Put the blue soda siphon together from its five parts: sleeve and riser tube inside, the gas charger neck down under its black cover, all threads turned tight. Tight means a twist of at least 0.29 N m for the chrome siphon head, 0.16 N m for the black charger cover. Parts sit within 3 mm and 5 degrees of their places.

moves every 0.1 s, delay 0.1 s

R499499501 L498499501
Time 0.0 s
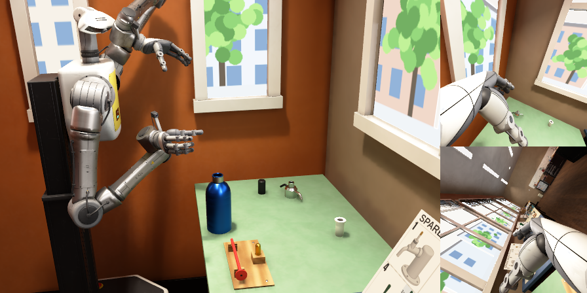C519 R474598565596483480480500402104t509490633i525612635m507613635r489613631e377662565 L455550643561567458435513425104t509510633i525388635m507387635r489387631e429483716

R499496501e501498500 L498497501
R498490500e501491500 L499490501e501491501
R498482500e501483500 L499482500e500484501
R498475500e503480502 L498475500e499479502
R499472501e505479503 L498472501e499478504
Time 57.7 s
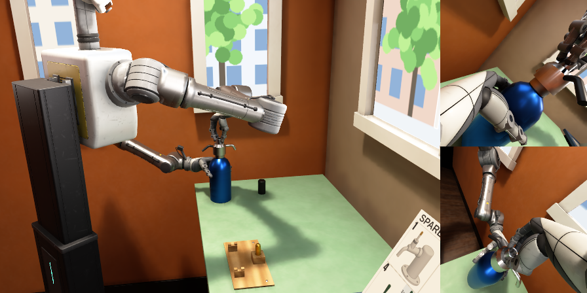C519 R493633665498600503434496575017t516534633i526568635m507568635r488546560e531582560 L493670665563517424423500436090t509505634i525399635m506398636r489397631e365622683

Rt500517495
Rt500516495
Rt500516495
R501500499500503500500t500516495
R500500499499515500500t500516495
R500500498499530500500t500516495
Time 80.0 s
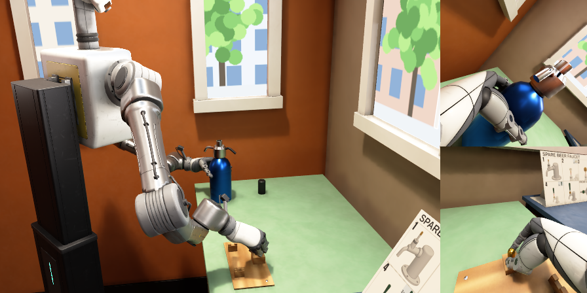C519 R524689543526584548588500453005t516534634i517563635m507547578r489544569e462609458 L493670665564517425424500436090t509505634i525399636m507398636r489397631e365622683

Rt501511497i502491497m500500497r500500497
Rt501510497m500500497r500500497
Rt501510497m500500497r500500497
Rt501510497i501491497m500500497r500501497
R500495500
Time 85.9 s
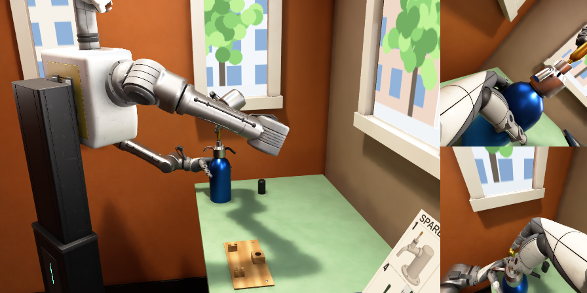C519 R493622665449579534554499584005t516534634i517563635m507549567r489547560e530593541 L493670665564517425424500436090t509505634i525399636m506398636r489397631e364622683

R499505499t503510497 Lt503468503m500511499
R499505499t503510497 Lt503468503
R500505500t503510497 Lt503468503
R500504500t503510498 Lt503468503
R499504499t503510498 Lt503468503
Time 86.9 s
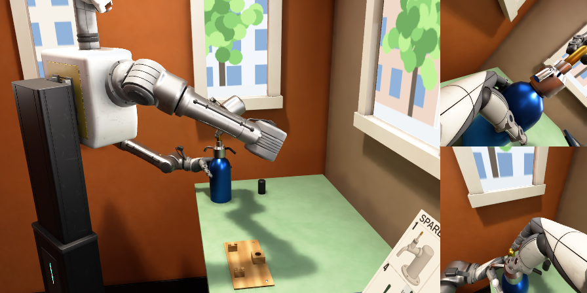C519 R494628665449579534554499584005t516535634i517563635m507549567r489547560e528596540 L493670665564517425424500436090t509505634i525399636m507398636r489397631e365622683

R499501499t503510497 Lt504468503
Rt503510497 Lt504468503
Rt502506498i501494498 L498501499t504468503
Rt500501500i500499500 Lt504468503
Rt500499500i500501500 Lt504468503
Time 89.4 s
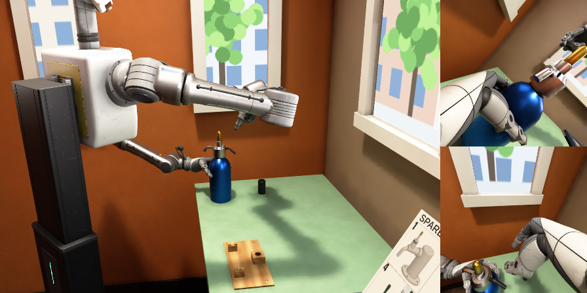C519 R517618665456587520539498592020t514525634i516576635m507547580r489543571e538570543 L493670665564517425424500436090t509505634i525399636m507398636r489397631e365622683

R529524510496486488500
R525530508497486487500 L498501499
R521534507498486487500
R517537505498486487500
R515537504498486487500
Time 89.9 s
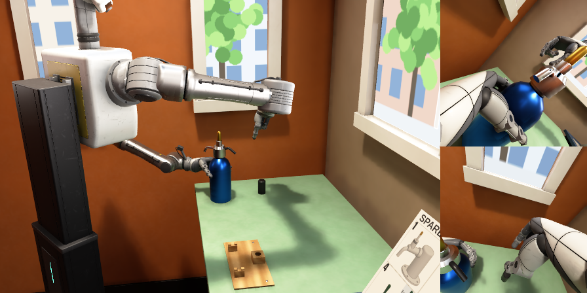C519 R532632670472596506514498599020t514525634i516576635m507547580r489543571e537566555 L493670665563517425424500436090t509505634i525399636m507398636r489397631e364622683

R514538504499486486500
R512539504499486487500e489515522
R510541503500487488500e489517524
R508542502500489489500
R506541501500491492500
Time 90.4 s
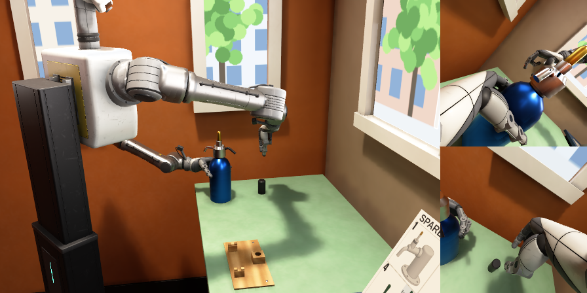C519 R541653673493600500489499599020t514525634i516576635m507547580r489543571e532574566 L493670665564517425424500436090t509505634i525399636m507398636r489397631e364622683

R504535501
R502526500501499498500
R499513499
hold
hold
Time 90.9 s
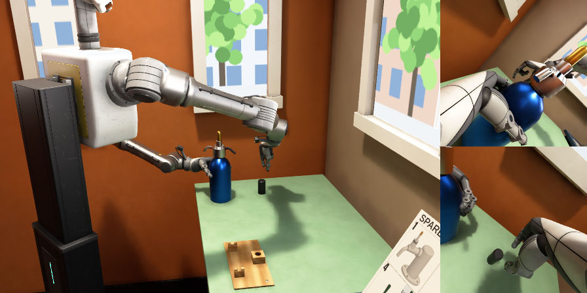C519 R543669673500600500481500598020t514525634i516576635m507547580r489543571e527583571 L493670666564517425424500436090t509505634i525399636m507398636r489397631e364622683

hold
hold
hold
R499498499
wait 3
Ri500501500
Rt499494502i501508502m500501509
Rt497482502i503519502m499508529
Rt495471500i507528500m498536549
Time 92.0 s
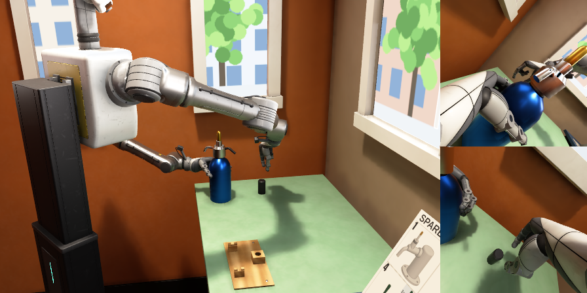C519 R543669673500600500481500598026t514522635i517581637m507547585r489543571e527583571 L493670665564517425424500436090t509505634i525399636m507398636r489397631e364622683

Rt496472498i506523499m500559544
Rt497481497m501557525
Ri503508498m501531505
Rm501513500
hold
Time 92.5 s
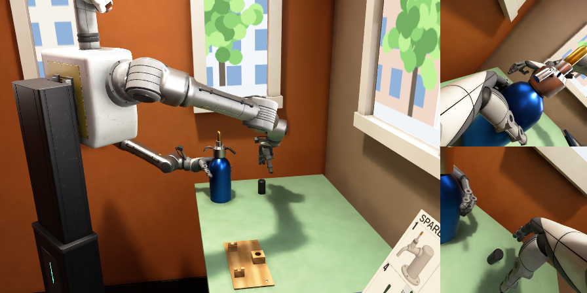C519 R543669673500600500481500598102t509491633i524609636m506609636r489543571e527583571 L493670665564517425424500436090t509505634i525399636m507398636r489397631e364622683

R497504501t500502501i501501500m500497500
R493516505t501506501i501498500m500491500
R490528508t501509501i501494500m500489500
R490534509499500500500t502509500i500491499m500489500
R492532507i500491499m500490500
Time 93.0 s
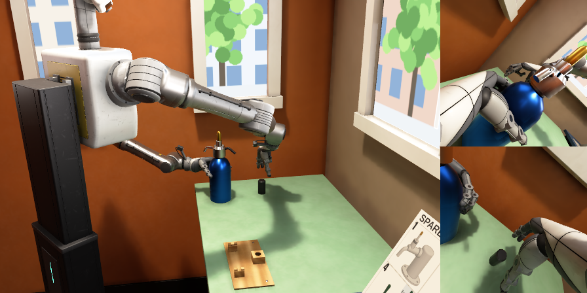C519 R541677676500600500481500598090t510496634i526604636m507602636r489543571e520590578 L493670665564517425424500436090t509505634i525399636m507398636r489397631e364622683

R495526503i500492500m500489500
R498518500t501502499i500491500m500489500
R498513499t501506500i500490500m500490500
R498509499t501509500i500490500m500495500
R498504499t502511500i500496500m500497500
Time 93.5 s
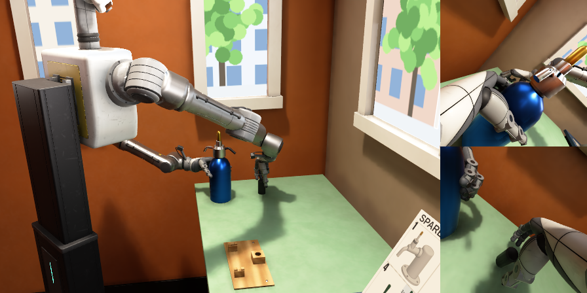C519 R539688678500600499481501598069t511504634i525591636m506587636r489543571e513596584 L493670666564517425424500436090t509505634i525399636m507398636r489397631e364622683

Rt502511500i500496500
Rt500502500m500497499
Rt500499500i500499500m500499500
R499498498t500501500i500499500
Rt500502500i500499500m501500500
R499498498t500501500m500499500
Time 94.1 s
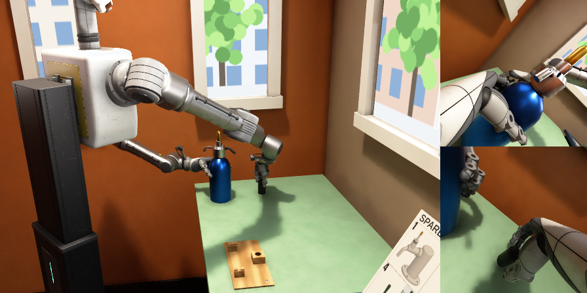C519 R539690678500600499481501598052t513515634i525584636m507583635r489543571e512596585 L493670666564517425424500436090t509505634i525399636m507398636r489397631e364622683

R500497498t500503500i500496500m500496500 Lt506468503i497524500r499506501
Rt501506500i500493500m500492500 Lt506468503
Rt502509500i500490500m500490500 Lt506468503m499511499
Rt502511500i500494500m500495500 Lt506468503
Rt502510500i500494500m500495500 Lt506468503r500505501
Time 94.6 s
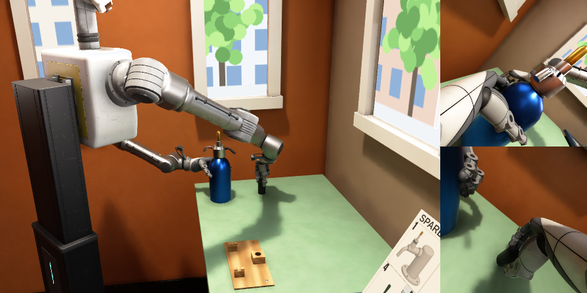C519 R539690678500600499481501598034t514523634i525574636m507574635r489543571e512596585 L493670665564517425424500436090t509505634i524399636m506398636r488398632e364622683

Rt500503499i500497499m500497499
Rt500507498i500493498m500494498r500500497
Rt501512497i499492498m500492498
R498498497t501513497m500494498r500500497
Rt501513497m500494498r500500497
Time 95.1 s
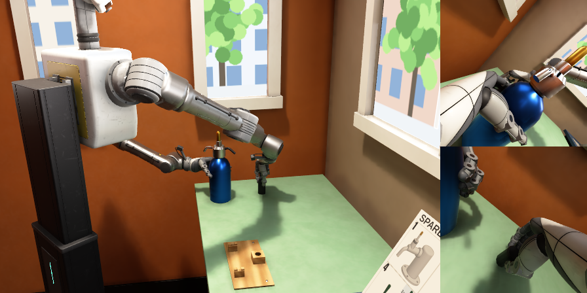C519 R539690678500600499481501598028t515527634i526571635m507571635r489544568e512596585 L493670665564517425424500436090t509505634i524399636m506398636r488398632e364622683

Rt501514497i499493498r500500497
Rt501513497r500500497
Rt501513497r500501497
R499496499t501513497r500501497
R499491499t501513497i499493499r500501497 Lr500504500
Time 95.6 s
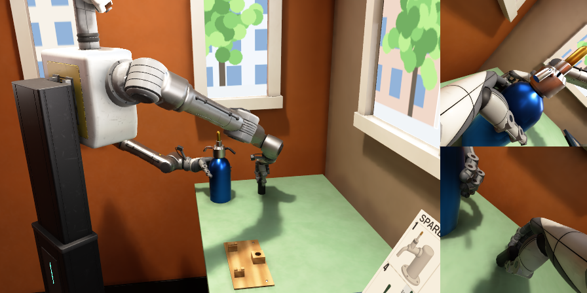C519 R539689677500600499481501598027t515527634i526571635m507571635r489544563e512596584 L493670665564517425424500436090t509505634i524399636m506398636r488398632e364622683

R499483499t501513497e511489495
R498475498t501513497r500501498e517483490
R498466498500497500500t501513497
R495457497500492500500t501513497r500501499
R492454497500487501500t501513497r500501499
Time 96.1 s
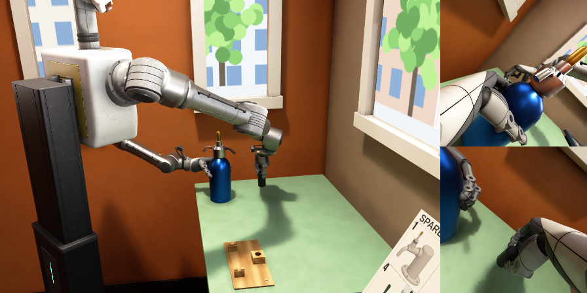C519 R539676677501600499476501597027t515527634i526571636m507571635r489546561e522587578 L493670665564517425424500436090t509505634i524399636m506398636r488397632e364622683

R491457497500483501500t501513497
R490462497500481501500t501513497
R490464498500480501500t501513497
R490464498500479501500t501513497e502483510
R489465497500479501500t501513497i499493498e501483511
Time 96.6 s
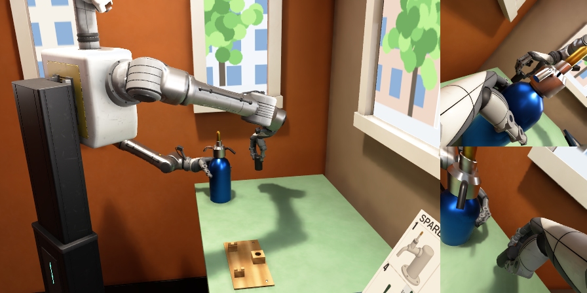C519 R534656676501600500446500584027t515527634i526571636m507571635r489546560e526578576 L493670665564517425424500436090t509505634i524399636m506398636r488397632e364622683

R489464497500479500500t501513497e501482513
R489465497499479500500t501513497
R489465497499479501500t501513497
R489465497500479501500t501513497
R489465497500479501500t501513497
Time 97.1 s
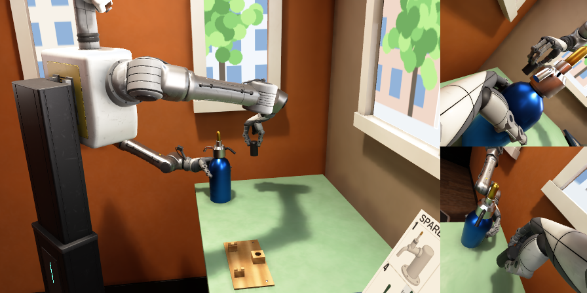C519 R530640675501600500422501562027t515527634i526570636m507571635r489546560e527571580 L493670665564517425424500436090t509505634i524399636m506398636r488397632e364622683

R488465497499479501500t501513497
R487465497499479501500
R486465497500479500500
R486466496500479500500e493481519
R485467496499479501500e491479520
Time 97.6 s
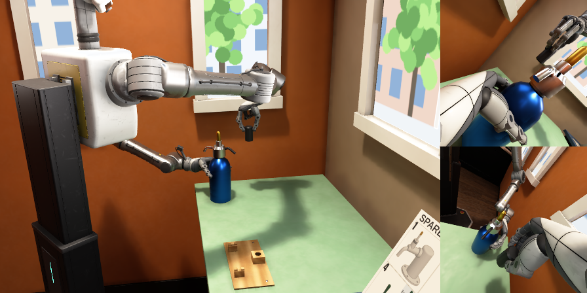C519 R523621673501600501403501526027t515527634i526570636m507571635r489546560e526561586 L493670665564517425424500436090t509505634i524399636m506398636r488397632e364622683

R484467496499479501500 Lt504468503i499524500
R482469496499479500500 Lt504468503
R479469495500479500500 Lt504468503
R477471494499479501500 Lt504468502
R475474493499480501500 Lt503468502
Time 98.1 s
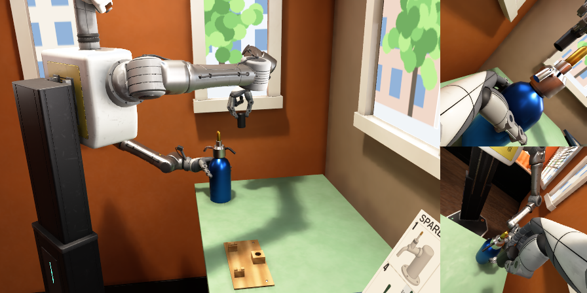C519 R515606671501600500401501489027t515527634i526570636m507571635r489546560e523552592 L493670665564517425424500436090t509505634i525399636m506398636r488397632e364622683

R470481492499480501500 Lt503468502r500505500
R466488491500480500500 Lt503467502
R461497489500483500500e497499504 Lt503467502
R462505489499488501500 Lt503467502r500505501
R470511491499494501500 Lt503468502
